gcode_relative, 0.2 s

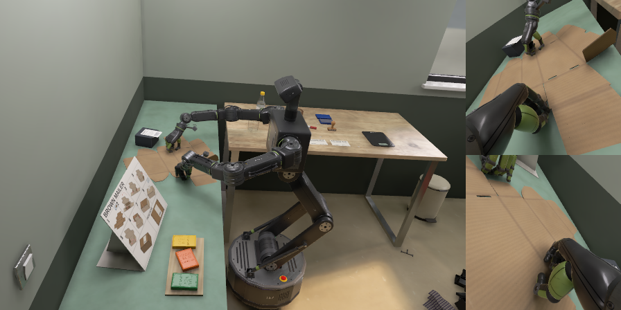R 641 -247 -2, 2 1 -100, 67 74 2, 13, tips 17 27 106, 17 66 108, 6 43 74, -10 40 66, -21 39 60. L 536 51 15, -14 -8 -99, -51 86 0, 0, tips 14 -45 121, 22 -53 125, 3 -47 124, -13 -50 121, -28 -89 109. Base. Camera 458 1694 1130, -8 -86 -50, -99 4 9

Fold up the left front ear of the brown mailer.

T1 G91 G1 X0.0 Y0.0 Z0.0 A0.0 B0.0 C0.0 S15.3
T1 M100 (thumb) 0.0 -0.5 -0.9
T2 G91 G1 X-1.1 Y-1.2 Z0.1 A0.0 B0.0 C0.3 S0.2
